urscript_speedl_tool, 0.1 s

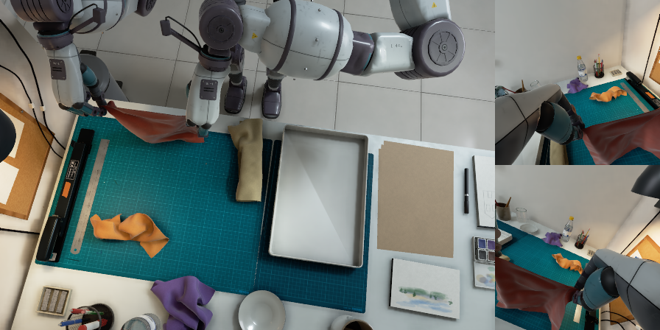R -342 792 386, 18 98 2, -19 6 -98, 0, tips 19 51 153, 25 68 155, 9 56 78. L -120 793 349, -26 96 5, -3 -6 100, 0, tips 19 -49 154, 30 -61 154, 6 -60 153. Base. Camera 1038, 1 96 29, 100 -1 0

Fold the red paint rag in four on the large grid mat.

speedl(in_tool([-0.001, 0.062, 0.031, 0.11, -0.06, 0.02]), a=5) # right
rq_move(255) # right
set_thumb([0.000, 0.000, 0.000]) # right
set_index([0.000, 0.000, 0.000]) # right
set_middle([0.000, 0.000, 0.000]) # right
speedl(in_tool([0.004, -0.047, 0.041, -0.09, 0.01, -0.03]), a=5) # left
rq_move(255) # left
set_thumb([0.000, 0.000, 0.000]) # left
set_index([0.000, 0.000, 0.000]) # left
set_middle([0.000, 0.000, 0.000]) # left
set_base([0.000, 0.000, 0.00])
